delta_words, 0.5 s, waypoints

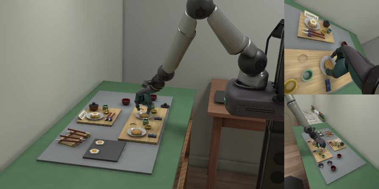R 22 630 1522, 0 100 0, -72 0 69, 28, tips 14 17 124, 15 77 125, 7 43 73, -10 40 64, -22 39 58. Base. Camera 689, 1 34 94, 100 -3 0

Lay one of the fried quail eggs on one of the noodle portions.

R left 102 up 13 near 182 ccw 18 close 1t500500500i500500500m500500501r500500502l501500501 B500500500
